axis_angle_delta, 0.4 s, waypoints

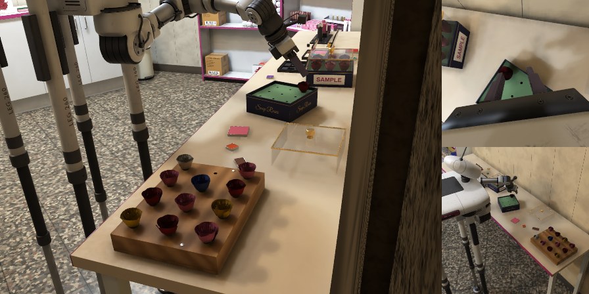R 672 296 137, 46 31 -83, 54 -84 -1, 48. Base. Camera 1050 -928 510, -43 78 -44, 89 46 -6

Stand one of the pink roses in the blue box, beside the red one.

position: 1.4 -15.2 -0.1; rotation: -0.57 0.82 -0.02 9.3
base: 0.0 0.0 0.0
